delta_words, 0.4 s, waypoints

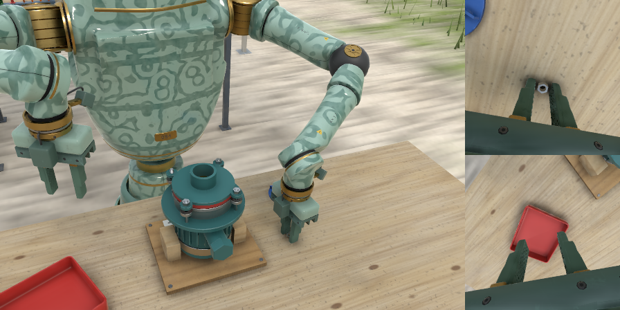R -269 478 555, -1 100 1, 99 1 -15, 42. L 158 708 685, 1 100 -1, 51 -1 -86, 22. Base. Camera 720, 2 58 81, 100 -4 0

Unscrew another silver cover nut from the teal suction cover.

R right 0 L left 1 up 14 tipaway 0 open 5 B500500500
